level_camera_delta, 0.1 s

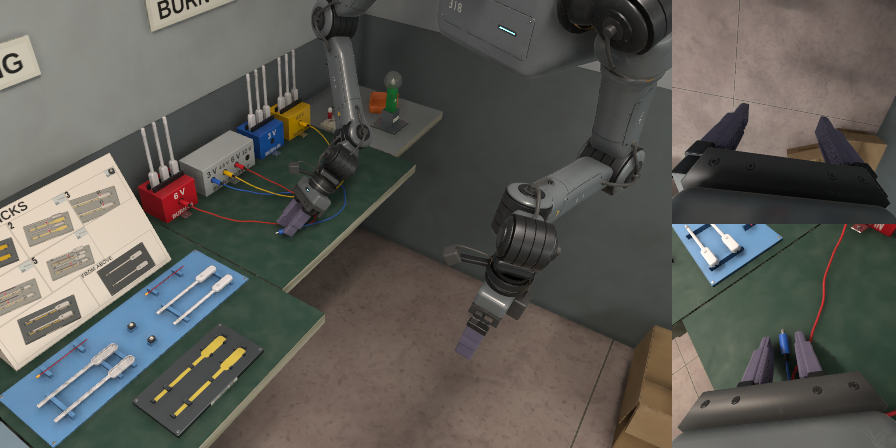R -108 898 1087, -63 71 -30, -43 0 90, 32. L 248 731 620, -14 99 7, 56 2 83, 94. Base. Camera 1719, 1 63 77, 100 -2 0

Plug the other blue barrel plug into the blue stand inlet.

R499502499500500500468 L500500500 B500500500
